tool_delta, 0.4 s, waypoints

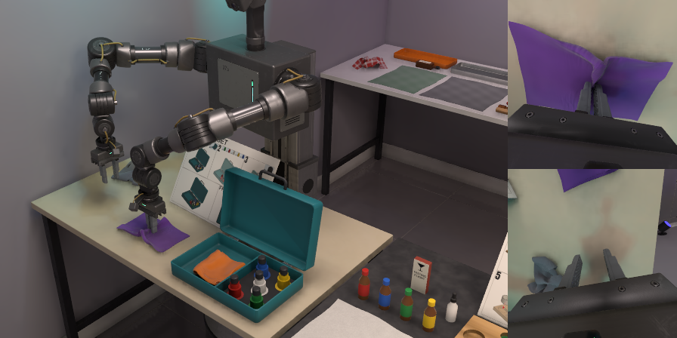R -540 1108 2030, -1 100 0, -66 0 -75, 40. L -372 1215 1850, -1 100 0, -75 0 66, 7. Base. Camera 1230, -1 47 88, 100 2 0

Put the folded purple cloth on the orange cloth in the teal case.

R500500500 L500498484500500500499 B500500500
